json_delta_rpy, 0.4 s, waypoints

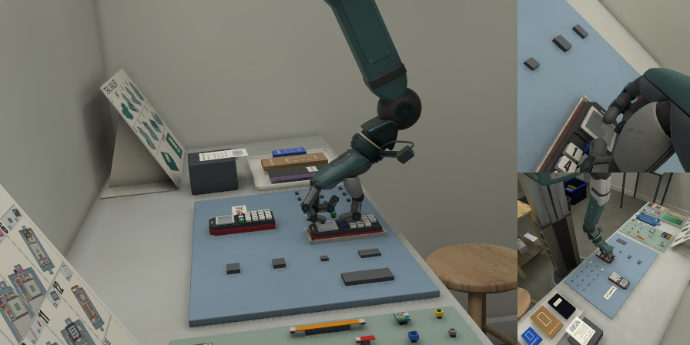R 429 57 832, 9 1 -100, 99 11 9, 12, tips 17 28 105, 18 66 107, 7 44 74. Camera 462 1191 1249, 8 -96 -26, -99 -5 -9

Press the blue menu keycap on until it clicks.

{"arm": {"position": {"x": -0.9, "y": 0.5, "z": -18.4}, "rotation": {"roll": 0.1, "pitch": 0.0, "yaw": 0.0}, "thumb": {"thumb_x": 0.0, "thumb_y": 0.0, "thumb_z": 0.7}, "index": {"index_x": 0.0, "index_y": 0.0, "index_z": -0.1}, "middle": {"middle_x": 0.0, "middle_y": 0.0, "middle_z": 0.2}}}
